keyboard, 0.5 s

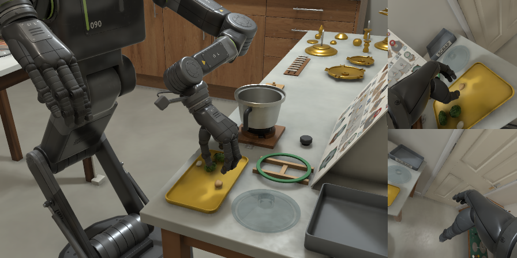R -219 265 613, 0 100 0, 76 0 -65, 96, tips 15 -12 123, 21 106 124, 4 106 125, -13 107 122, -28 104 102. L 41 521 833, 0 100 0, -81 0 58, 31, tips 15 -24 125, 24 -70 125, 7 -70 126, -10 -40 66, -21 -40 59. Base. Camera 584, -1 46 89, 100 3 0

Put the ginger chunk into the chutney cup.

L> a1 f32 s3 q9 x15 thumb 1 -6 -1 index 0 4 -1 middle 0 3 -1 ring 0 0 -2 little 0 1 -1
